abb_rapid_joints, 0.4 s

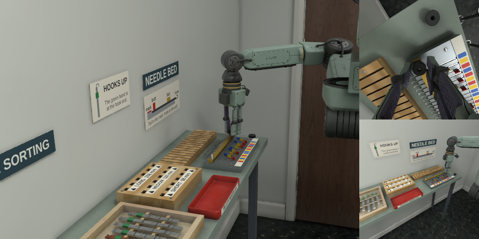R joints 88 111 -84 115 -68 86 145, 606 -195 56, 0 0 -100, -88 47 0, 28. Torso joints 579. Base. Camera 220 1232 523, 37 -89 -28, -93 -37 -3
MoveAbsJ [88.2,111.0,-83.7,115.2,-68.2,86.4,145.4], vmax, fine, tool0;
g_MoveTo 28.2;
Set_torso [578.7];
Set_base [0.0,0.0,0.0];

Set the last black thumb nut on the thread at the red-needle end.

MoveAbsJ [88.5,111.3,-83.0,115.2,-67.7,86.9,144.7], vmax, fine, tool0;
g_MoveTo 36.1;
Set_base [0.0,0.1,0.0];
